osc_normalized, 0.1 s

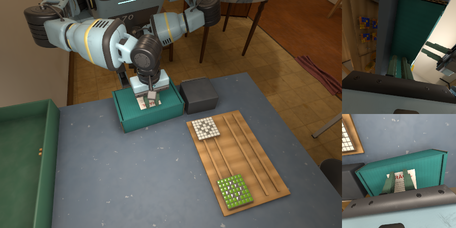R 627 -158 888, 1 0 -100, -13 -99 0, 22. L 486 -143 845, 80 -37 -47, 48 -7 88, 13. Base. Camera 1023 -318 1404, -51 31 -81, 49 87 2

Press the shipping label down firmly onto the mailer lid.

[-0.047, 0.009, 0.000, 0.000, 0.000, 0.000, 0.60, 0.000, 0.000, 0.000, 0.000, 0.000, 0.000, 0.76, 0.000, 0.000, 0.000]
